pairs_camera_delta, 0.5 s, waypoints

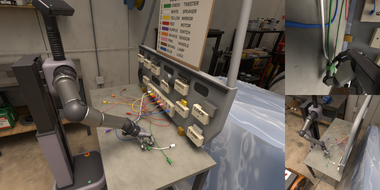R 40 306 832, 32 93 -16, 86 -22 46, 15, tips 14 20 91, 14 58 92, 5 36 62, -8 34 56. Base. Camera 673, 3 -88 -48

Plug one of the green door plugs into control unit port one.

position x=+0 y=+3 z=+2 rotation rx=+0.1 ry=+0.0 rz=+0.0 grip=+1 thumb thumb_x=+0 thumb_y=-1 thumb_z=+0 index index_x=+0 index_y=+0 index_z=+0 middle middle_x=+0 middle_y=+0 middle_z=+1 ring ring_x=+0 ring_y=-1 ring_z=+0 | base forward=+0 left=+0 turn_left=+0.0
